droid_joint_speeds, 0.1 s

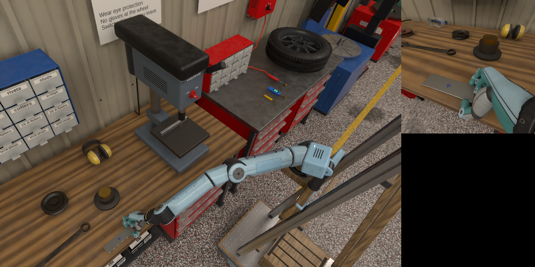R joints -58 84 37 33 91 -40 -61, 620 802 -1, -2 57 -82, 100 4 0, 24, tips 17 19 107, 17 73 108, 6 44 68, -10 41 60, -21 40 54. Torso joints 684. Camera 98 1005 1312, 41 -52 -75, -72 -69 9

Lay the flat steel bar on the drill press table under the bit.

[0.08, -0.14, -0.08, 0.31, -0.10, 0.04, 0.24, 0.90, 0.000, 0.000, 0.000, 0.000, 0.000, 0.000, 0.000, 0.000, 0.000, 0.000, 0.000, 0.000, -0.005, 0.010, -0.008, 0.000]
